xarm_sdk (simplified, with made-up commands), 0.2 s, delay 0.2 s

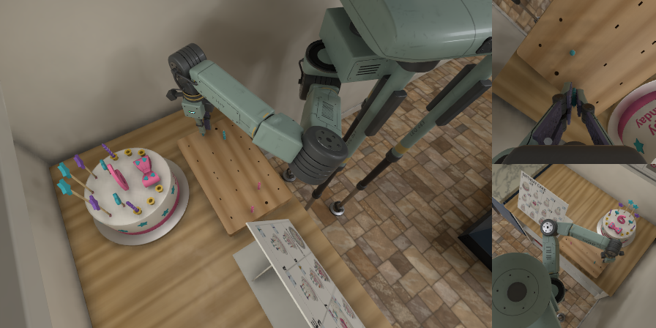R 604 45 943, 0 1 -100, 38 92 1, 7. Base. Camera 553 539 1591, -9 -46 -88, -99 16 1
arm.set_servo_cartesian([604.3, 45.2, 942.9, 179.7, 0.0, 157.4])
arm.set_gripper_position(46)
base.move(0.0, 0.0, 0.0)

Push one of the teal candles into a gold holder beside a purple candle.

arm.set_servo_cartesian([618.4, 51.4, 999.6, 179.7, 0.0, 157.4])
arm.set_gripper_position(0)
base.move(0.1, 0.0, 0.0)
